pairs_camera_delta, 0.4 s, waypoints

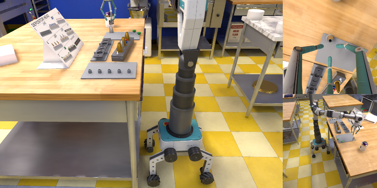R -257 -621 1661, 2 83 56, 98 9 -18, 52, tips 0 -32 199, 28 16 200, -28 16 200. Base. Camera 1438, -2 -83 -56

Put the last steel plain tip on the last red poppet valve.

position x=-7 y=+17 z=+43 rotation rx=+0.6 ry=-0.3 rz=+0.3 grip=+1 thumb thumb_x=+0 thumb_y=+1 thumb_z=+0 index index_x=+0 index_y=+0 index_z=+0 middle middle_x=+0 middle_y=+0 middle_z=+0 | base forward=+0 left=+0 turn_left=+0.0
